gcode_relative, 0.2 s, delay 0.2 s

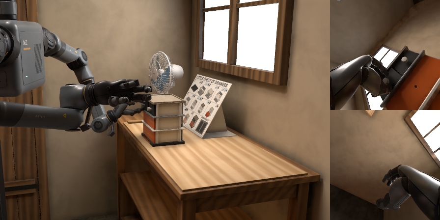R 518 -357 1098, 52 -84 12, 83 53 15, 50, tips 17 14 124, 27 80 125, 6 80 125, -13 40 67. L 487 395 924, 95 31 0, -9 28 -95, 24, tips 17 -27 124, 25 -67 124, 6 -67 125, -13 -40 67. Base. Camera 590 -1274 1262, 1 98 -21, 100 0 1

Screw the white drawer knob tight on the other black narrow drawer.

T1 G91 G1 X0.0 Y0.0 Z0.0 A0.0 B0.0 C0.0 S50.0
T2 G91 G1 X0.0 Y0.0 Z0.0 A0.0 B0.0 C0.0 S14.7
T2 M100 (thumb) 0.0 -0.6 0.0
T2 M100 (index) 0.1 3.0 0.0
T2 M100 (middle) 0.0 2.5 0.0
